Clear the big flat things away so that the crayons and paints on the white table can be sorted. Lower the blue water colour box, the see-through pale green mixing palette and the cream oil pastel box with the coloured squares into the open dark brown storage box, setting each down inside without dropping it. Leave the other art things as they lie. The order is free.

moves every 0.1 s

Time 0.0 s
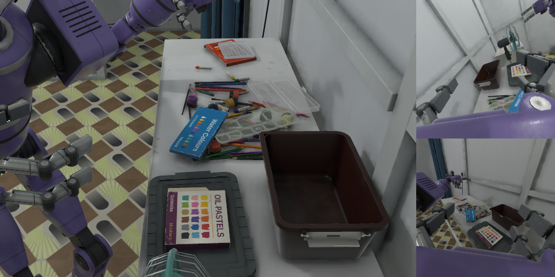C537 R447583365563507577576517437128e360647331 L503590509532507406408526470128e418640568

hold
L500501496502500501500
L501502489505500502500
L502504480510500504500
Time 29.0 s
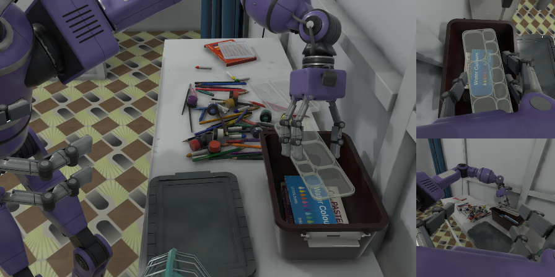C537 R447583365563507577576517437128e360647331 L554633416494584446402484486085e499566508

L505505482500513500500
L503503488499508500500
L501501494499504500500
hold
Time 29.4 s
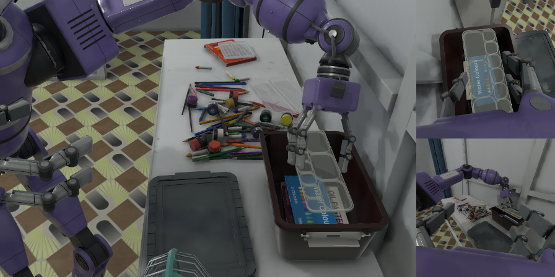C537 R447583365563507577576517437128e360647331 L556634410486584447401483500085e501567497

hold
L501500500
hold
hold
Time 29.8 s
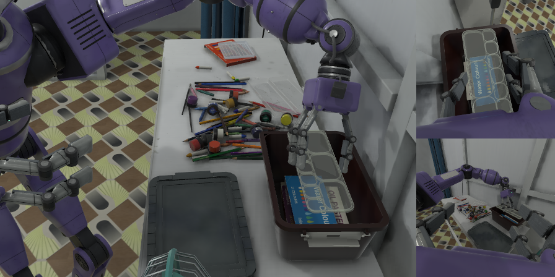C537 R447583365563507577576517437128e360647331 L556634410486583447401483500085e501567497

L500509500
L499520500499500500500
L499530501498500499500
L500534501498499497500
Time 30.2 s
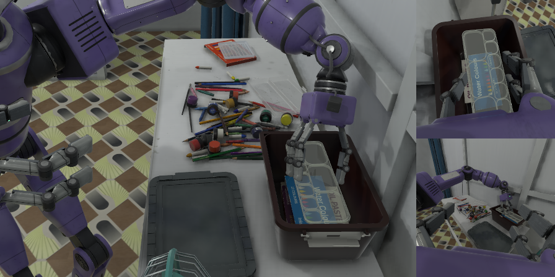C537 R447583365563507577576517437128e360647331 L556644410487583445401484500085e502570497

L500532501499499496500
L499527500500500495500
L499521500501500496500
L499518500502500496500
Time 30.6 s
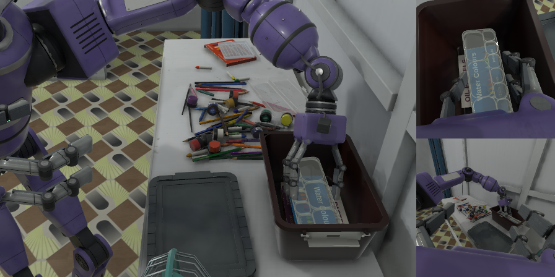C537 R447583365563507577576517437128e360647331 L555655410493584446400491499085e503572497

L500516500502500497500
L500514500501500497514
L500508500
L500504501
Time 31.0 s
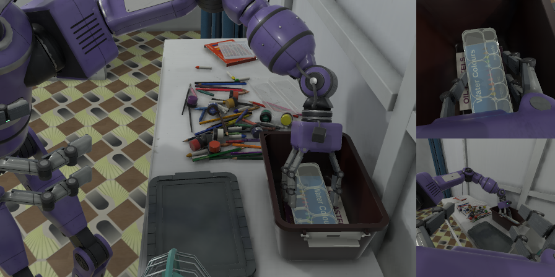C537 R447583365563507577576516437128e360647331 L555660410495584447400494499085e503573497

hold
hold
hold
hold
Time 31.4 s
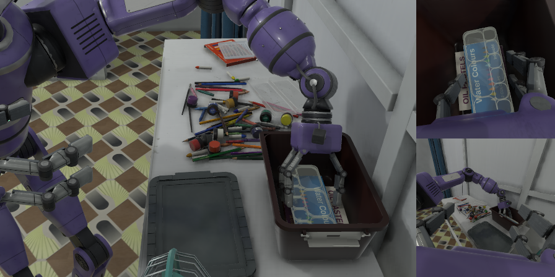C537 R447583365563507577576517437128e360647331 L555660410495585447400494499099e503573496

hold
hold
L501490500499500502500
L501477500498500504500
L501465500498500506500
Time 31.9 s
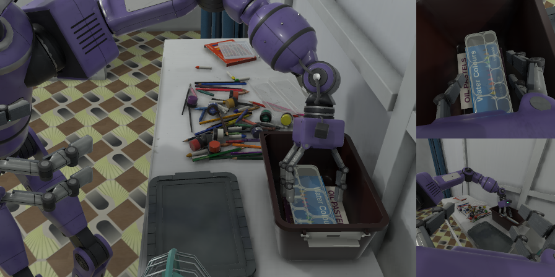C537 R447583365563507577576517437128e360647331 L556656410493584446400492499099e503572497

L500457500499500507500
L498453502500499505500
L493455505500497502500
L482467514500492498500e489492541
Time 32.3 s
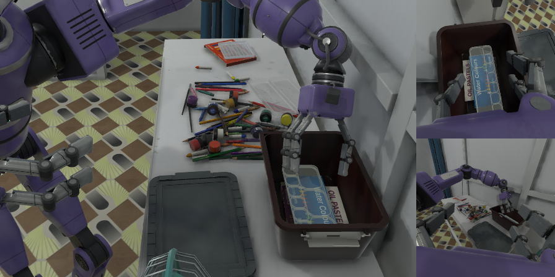C537 R447583365563507577576517437128e360647331 L554636411489582444401485497099e500567501

L470480522499487495500
L463488527498485494500
L460491527498484494507
L461493525499484495500
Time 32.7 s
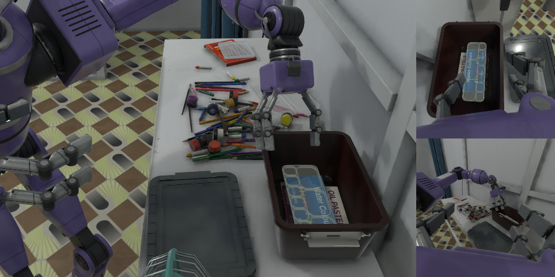C537 R447583366563507577576516437128e360647331 L539629422509581443403494475099e492575531

L464491524499484495521e480537544
L472492521499487495500
L480495516500491497500
L489498508500495499500
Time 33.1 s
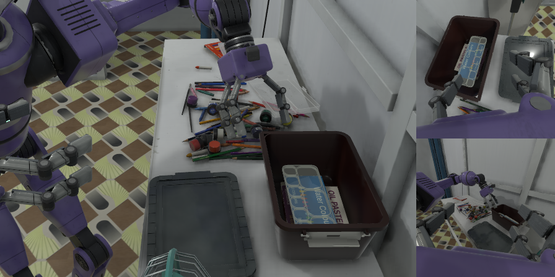C537 R447583366563507577576516437128e360647331 L527626431527578444410500457116e485588545

L497500503
hold
hold
hold
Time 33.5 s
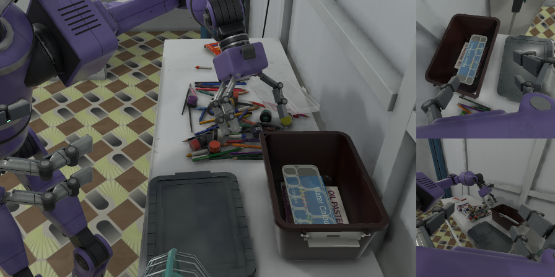C537 R447583365563507577576517437128e360647331 L526626432528578444410500455120e485588546

hold
hold
hold
hold
